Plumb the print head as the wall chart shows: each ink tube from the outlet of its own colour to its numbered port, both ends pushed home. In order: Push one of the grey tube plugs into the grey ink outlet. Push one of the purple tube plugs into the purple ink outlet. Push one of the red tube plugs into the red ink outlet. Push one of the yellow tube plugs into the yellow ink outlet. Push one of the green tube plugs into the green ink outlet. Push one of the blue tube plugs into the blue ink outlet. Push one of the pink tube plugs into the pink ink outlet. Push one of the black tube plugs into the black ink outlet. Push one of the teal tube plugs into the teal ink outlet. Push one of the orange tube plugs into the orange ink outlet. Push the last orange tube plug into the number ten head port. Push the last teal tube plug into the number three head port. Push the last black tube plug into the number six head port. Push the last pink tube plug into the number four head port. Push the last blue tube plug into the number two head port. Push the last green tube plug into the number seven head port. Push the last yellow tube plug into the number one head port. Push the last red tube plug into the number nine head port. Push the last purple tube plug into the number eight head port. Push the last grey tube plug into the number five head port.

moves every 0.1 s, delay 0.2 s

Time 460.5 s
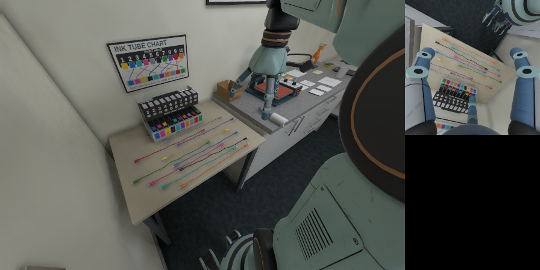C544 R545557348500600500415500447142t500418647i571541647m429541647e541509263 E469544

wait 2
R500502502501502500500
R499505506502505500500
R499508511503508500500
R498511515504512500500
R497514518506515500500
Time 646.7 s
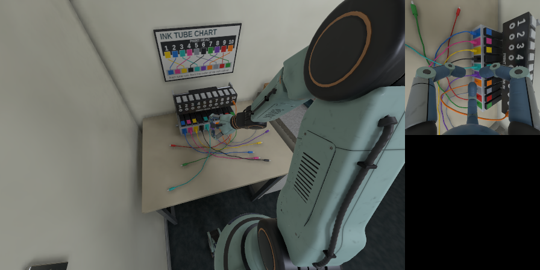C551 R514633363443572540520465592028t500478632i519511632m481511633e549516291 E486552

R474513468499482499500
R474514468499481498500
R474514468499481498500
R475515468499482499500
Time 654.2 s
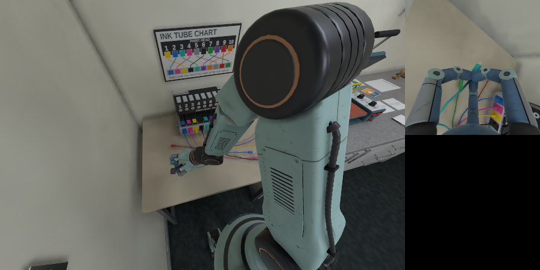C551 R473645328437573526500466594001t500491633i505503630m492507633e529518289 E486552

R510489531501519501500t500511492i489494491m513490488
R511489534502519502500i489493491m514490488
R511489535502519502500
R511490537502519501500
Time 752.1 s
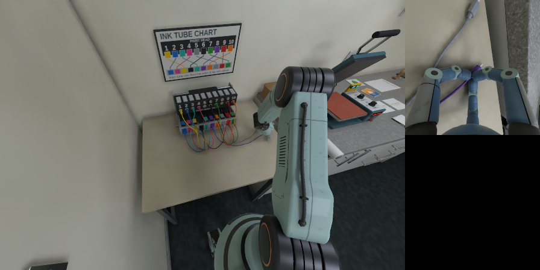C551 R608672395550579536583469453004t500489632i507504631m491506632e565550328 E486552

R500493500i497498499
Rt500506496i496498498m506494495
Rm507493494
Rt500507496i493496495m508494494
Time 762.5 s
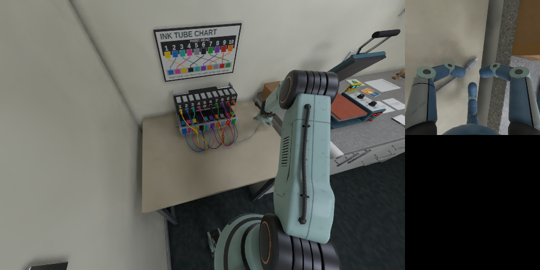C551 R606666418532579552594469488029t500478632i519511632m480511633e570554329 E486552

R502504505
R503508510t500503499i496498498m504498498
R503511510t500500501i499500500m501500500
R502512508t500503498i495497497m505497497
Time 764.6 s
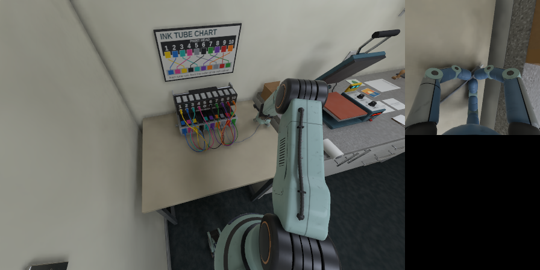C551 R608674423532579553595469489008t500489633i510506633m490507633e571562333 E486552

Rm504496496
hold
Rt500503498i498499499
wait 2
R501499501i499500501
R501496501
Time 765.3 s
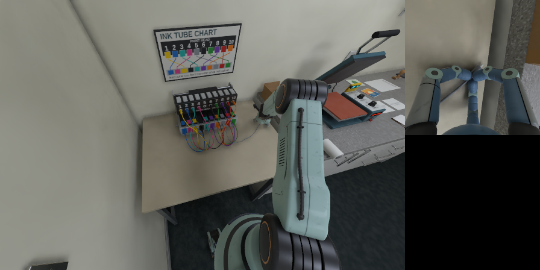C551 R608674423532579553594469489005t500489632i508505631m490507632e571562333 E486552

R500493501i499499500
R500491500t500504497i498498499m505496497
R500492500t500505497i497498499
R500494499t500506496i496498498m506495496
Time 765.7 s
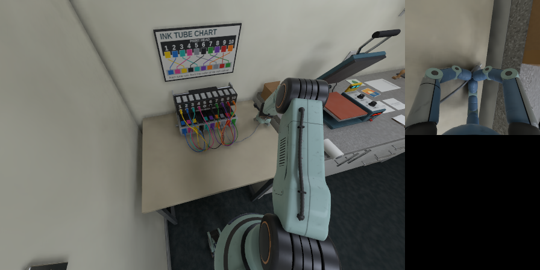C551 R608671423532579553595469489005t500489632i508504631m491506632e571560332 E486552

R500496500i496498498m506494495
Rt500507495i496497497m507493493
Rt500506497i493496495m508494494
hold
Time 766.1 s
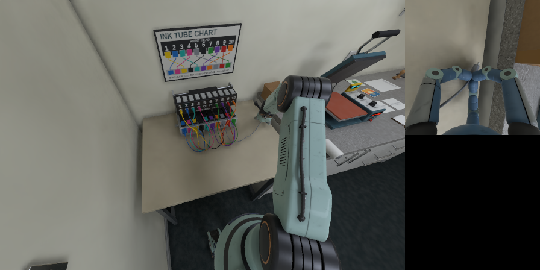C551 R608669423532579553595469489002t500490632i506503631m492506632e571559332 E486552

R499500500t500507496i493496495
R493498504i493496495m509493493
R487497508
R486504508
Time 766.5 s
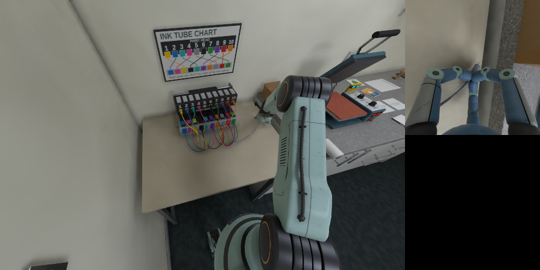C551 R607669423532579553595469489001t500491632i505503630m492506632e570559332 E486552

R489511507
R494512504
R498509501
hold
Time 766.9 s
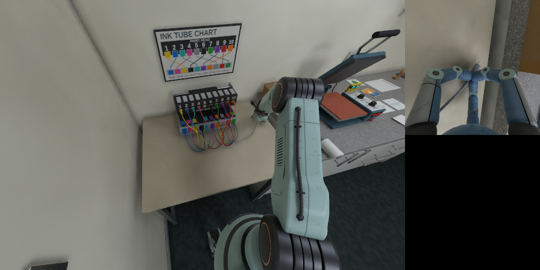C551 R602672426532579552594469489001t500490632i505503630m492506632e568562334 E486552

R500502500
hold
hold
Rt500508495
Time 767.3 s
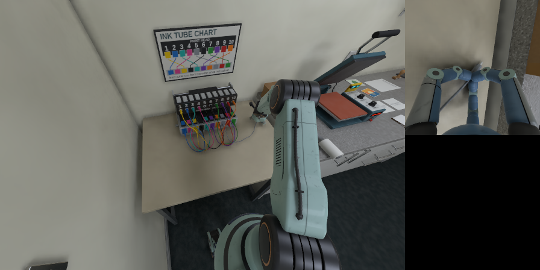C551 R602673426532579553595469489001t500490632i505503630m492506633e568563334 E486552

Rt500504497i497499498m505495495
Rt500496499i505503501m498500498
Rt500491501i511506502m492503500
Rt500490501i512507502m491504500
Ri508505502
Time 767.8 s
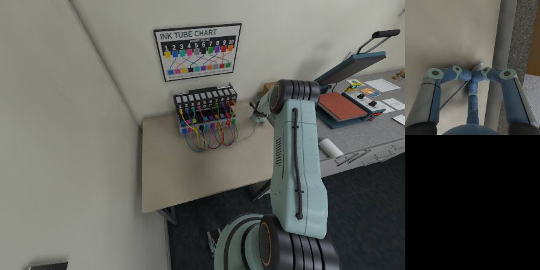C551 R602673426532579553595469489007t500487632i509505631m490506631e568563334 E486552

Rt500498500
Rm499500501
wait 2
R498493496t500497500i503501500m497501500
R497485492m496502500
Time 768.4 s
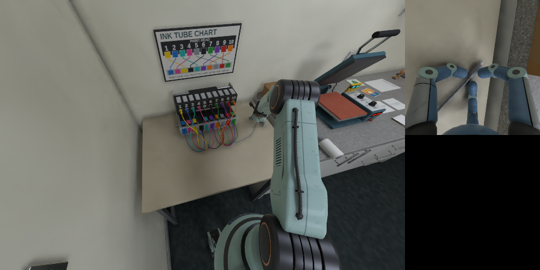C551 R602673426532579553595469489022t500481633i516510633m484510633e568563334 E486552

R497483491i502501500m497502500
R498487492m499501500
R499493496
hold
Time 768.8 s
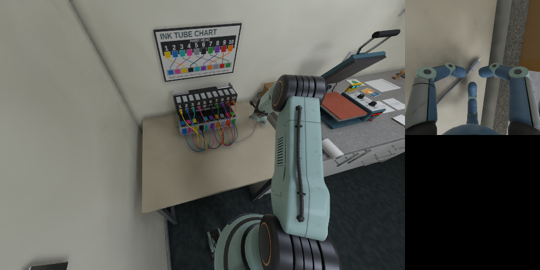C551 R601668423532579553595469489028t500478633i519511633m480511633e567556331 E486552

hold
R500500500
hold
hold
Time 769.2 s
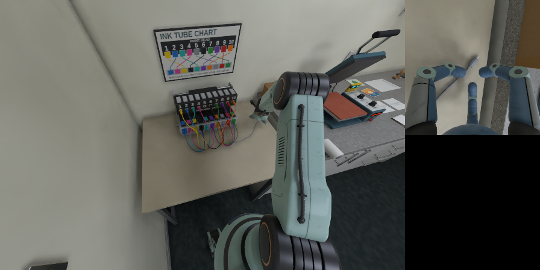C551 R601666422532579553595469489028t500478633i519511633m480511633e567556331 E486552

R503503506500498500500t500502499i498499499m502499499
R505506512500495500500t500504498i495497497m505497497
R506509512500494500500t500501499i498499499m502499499
R505511509500494500500t500502499i497498498m504498498
R503511506500495500500t500499502i502501502m499501502
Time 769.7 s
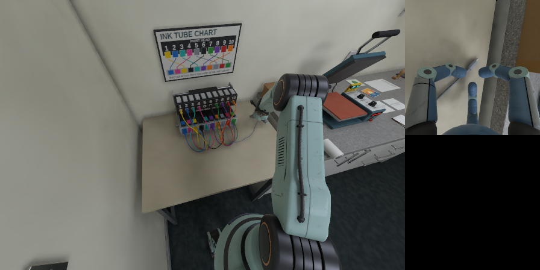C551 R602669426529579554595469494022t500481631i516509631m483510631e569560332 E486552

R500511502500497500500
R500508501t500499501
R500506500
R500504500m499500500
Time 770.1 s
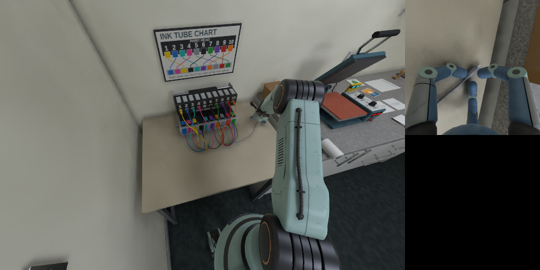C551 R603673428526579556595469499024t500480633i517510632m483510633e570563334 E486552

hold
Rt500498501
hold
Rt500504501i496498500m503497500
hold
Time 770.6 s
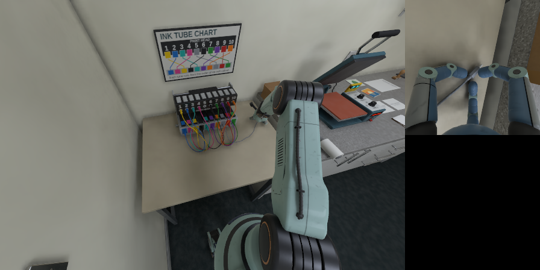C551 R603673428526579556595470499023t500481632i517510633m483511632e570564334 E486552

Rt500504501i495498500m503497500
Rt500504500i495497500m503497500
Rt500504500i496497500m503497500
Rt500504500i495497500m503497500
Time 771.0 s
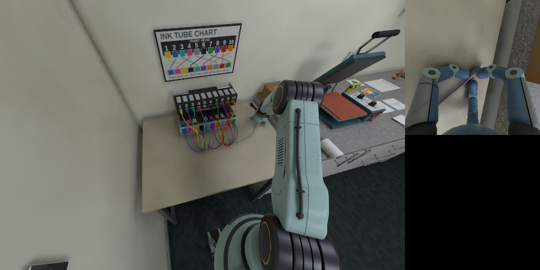C551 R602674428526579556595470499014t500486632i513508633m487509632e570564334 E486552

Rt500504501i495497500m503497501
Rt500499501i499500500m503497501
Rt500501499i497498498m502498499
Rt500503497i495497496m505497496
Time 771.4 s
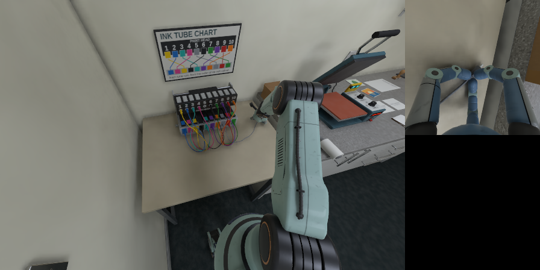C551 R603674428526579556595469499007t500489633i510506634m490506634e570564334 E486552

Rm504498496
hold
hold
R500499501i497498499
R500496500
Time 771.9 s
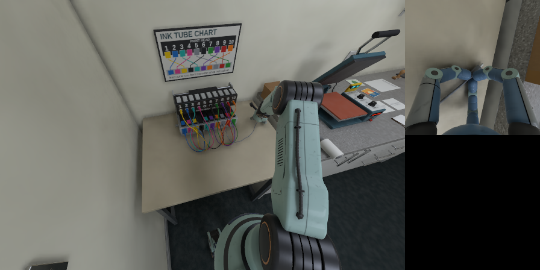C551 R603674428526579556595469499005t500489632i508504631m491506632e570564334 E486552

R500493500i498499500m503497497
R500491500t500504497i498499499m504496496
R500492500t500505497i497498499m505495496
R500493500i495497496m506496496
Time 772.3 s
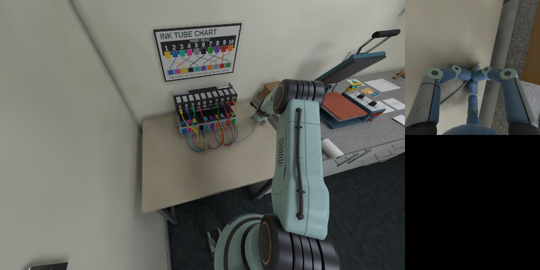C551 R603671428526579556595469499002t500490632i506503631m491506631e570562333 E486552

Ri496498497m505496497
R500499500t500506497i495497496m507495495
R500500500t500507496i494497496m508495494
Ri493496495m509494493
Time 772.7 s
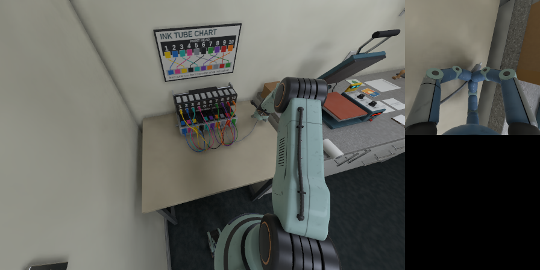C551 R603669428526579556595469499001t500490632i505503630m492506632e570561333 E486552

Rt500507495
R501500498
R502500491
R504499483
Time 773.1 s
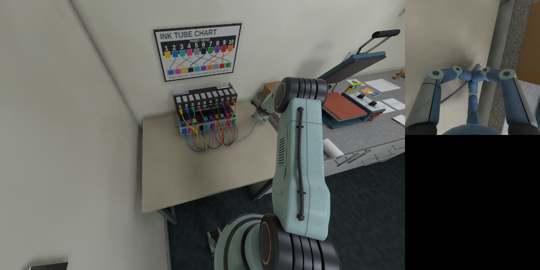C551 R603669427526579556595469499001t500491632i505503630m492506632e570560333 E486552

R504499480
R504499480
R504501480
R504500478
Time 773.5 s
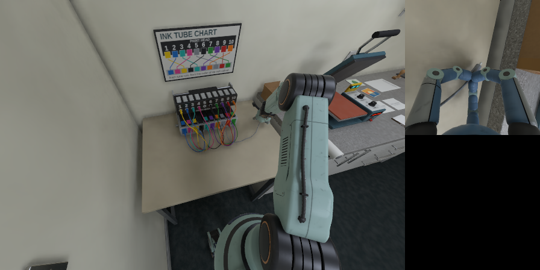C551 R605669419526579555595469499001t500491632i505503630m492506632e571556330 E486552

R505500473501499500500
R506499467
R507499462500499500500
R508498457500498500500
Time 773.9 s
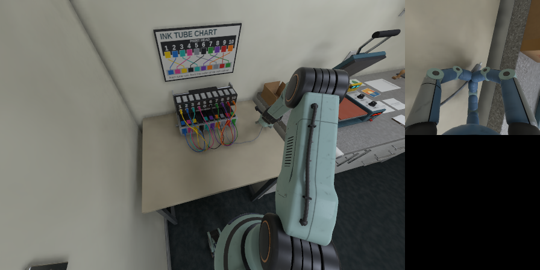C551 R607668406526579556595469500001t500491632i505503630m492506632e573550326 E486552

R509498452501498500500
R508497450501497500500t500508495i492495494m510493492
R506495450500496500500t500509494i491495493m511492491
R502492450500496500500i490494492m513491490
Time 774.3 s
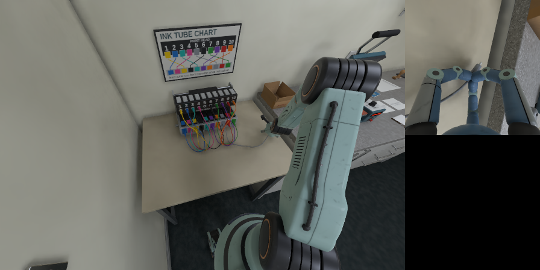C551 R610667388524578558595468503001t500491632i505503630m492506632e577541318 E486552

R496488452501496500500t500510493i489493491m514491489
R485481459501496500500
R475475469501495499500t500511492m514491488
R466471485501495499500
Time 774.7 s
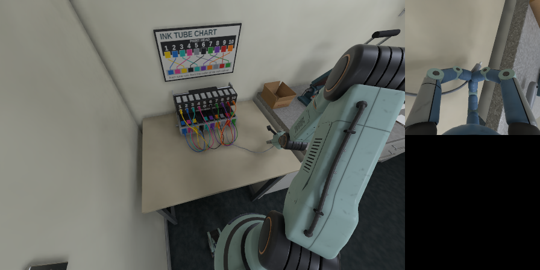C551 R607661367521577561595468508001t500491632i505503631m492506633e578531308 E486552

R461469498501494500500
R459470507501494500500
R459472513501494500500
R458474516502493500500
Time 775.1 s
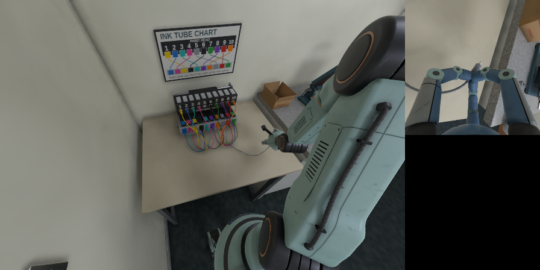C551 R589647365516575564593467516001t500491633i505503631m492506633e567521298 E486552

R457475517502492500500t500510493i490494492m512492490
R455478517502492500500t500511493i489494491m513491489
R455481516502492500500t500510493i490494492m512492490
R453484517503492500500t500511492i489493491m513491488
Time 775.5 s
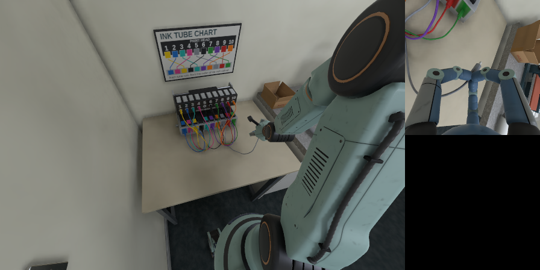C551 R572638371510573567591466524001t500491633i505503631m492506633e557515290 E486552

R454487517503492500500t500510493i490494492m512491490
R452490518503491500500t500511492i489493490m514491488
R451493518503490501500i488493490m514490488
R451497518503490501500t500510493i489494492m513491489
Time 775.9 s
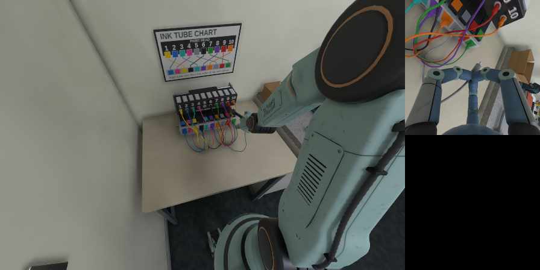C551 R552632378502571571587464533001t500491633i505503631m492506633e550514288 E486552

R451500518503491501500t500511492i488493490m514490488
R452503518503491501500
R452503520503490501500
R457504520502492500500
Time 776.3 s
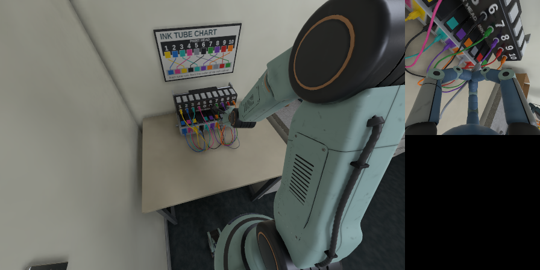C551 R530631386492568573582463544000t500491633i505503631m492506633e544517293 E486552

R463505519502494500500
R470505519
R478504518501498501500
R487503514i489493491m513491488
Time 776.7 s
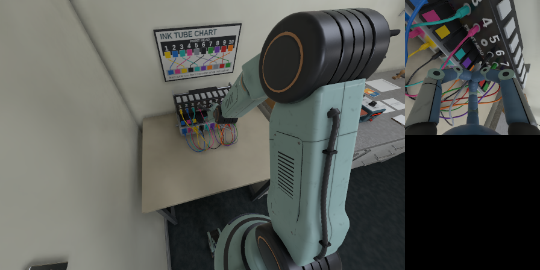C551 R512633396485566574578462550000t500491633i505503631m492506633e537522300 E486552

R493503511t500509494i492495493m511492491
R497502507
hold
hold
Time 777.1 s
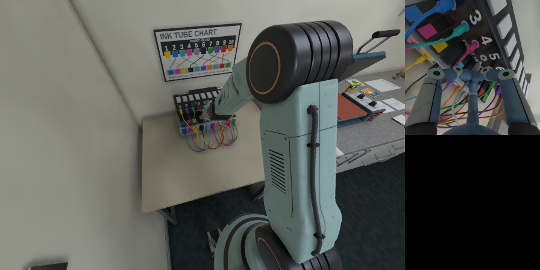C551 R509634400484566574578462550000t500491633i505503631m492506633e535525304 E486552

hold
hold
R499500502
R498500503501501500500
R498500503
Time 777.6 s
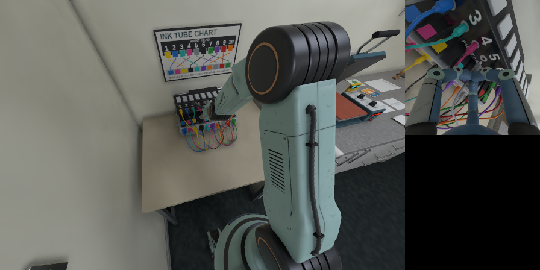C551 R509634400484565574578462550000t500491633i505503631m492506633e535525304 E486552

R499500503
R499500505
R499500506
R498500507
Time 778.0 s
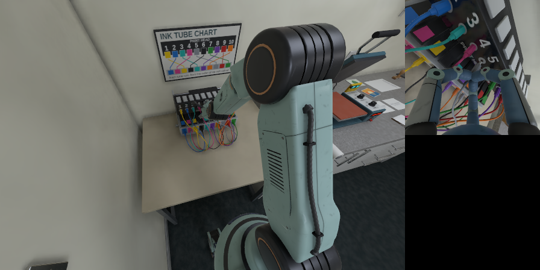C551 R509634402484565575578462549000t500491633i505503631m492506633e535526305 E486552

R498500508
R497500509t500510493i490494492m512492490
R497500511t500511492i489493491m513491488
R497500512t500512492i488493490m515490487
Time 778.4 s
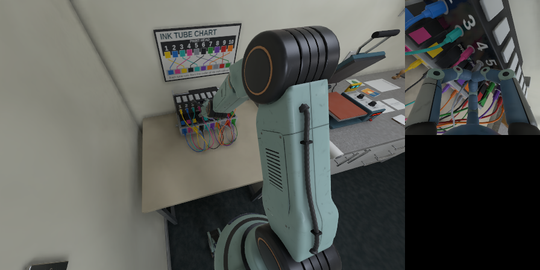C551 R508634405485565574578462550000t500491633i505503631m492506633e534527307 E486552

R497500512
R498501510
R498500509
R499500505
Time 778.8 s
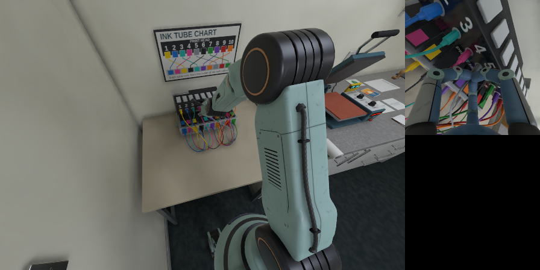C551 R507634406484565574578462550001t500491633i504503631m491505633e534528308 E486552

R500500501
R500500499
R501500498
R501500498
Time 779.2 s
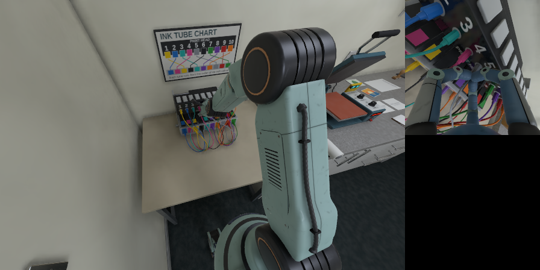C551 R508634405484565575578462550000t500491633i504503631m492506634e534528306 E486552

Rt500509493i491494493m512492490
Rt500510492i490494491m513491489
Rt500511492i488493491m514491488
Rt500512491i487492489m515490486
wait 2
Rt500511491i489493490m514491487
Rt500504495i496497495m507495493
Rt500497498i505502500m499500498
Rt500494499i508504501m495501499
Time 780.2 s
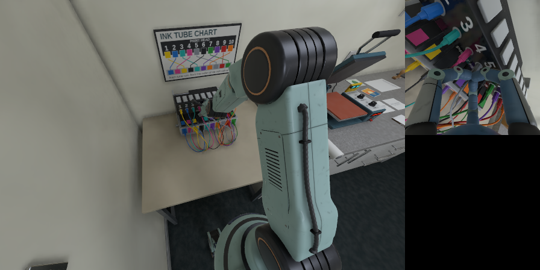C551 R508634405484565575578462549000t500491634i505503632m492506634e535527306 E486552

Rt500494500
Rt500494501m494502500
Rm496502500
Rt500497501
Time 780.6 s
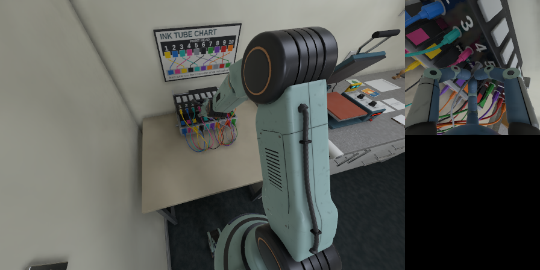C551 R508634405484565575578462549011t500486632i512507632m488507632e535527306 E486552

Rm498501501
hold
Rt500498501
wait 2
R501494496m500500501
R502486492t500499501
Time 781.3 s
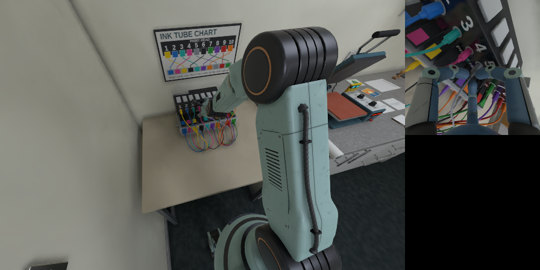C551 R508634405485565575578462549015t500484632i513507633m486508632e535527306 E486552

R505480487503498501500m501500500
R509479484506494501500t500501500
R515482481507491502500t500502499
R520484477508488503500m501499500
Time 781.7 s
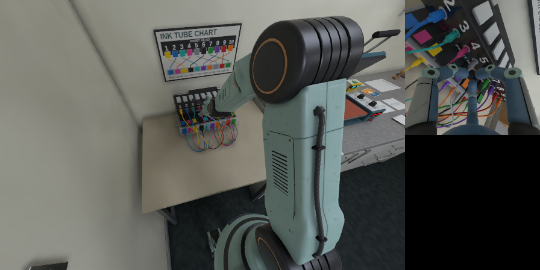C551 R510627400481561577576460551015t500484633i513507633m486508633e538522299 E486552

R526485472507487503500
R531487468504486502500t500497500i503502500m498501500
R535488467500487500500m497502500
R537490468497488499500t500494500i505503500m495503500
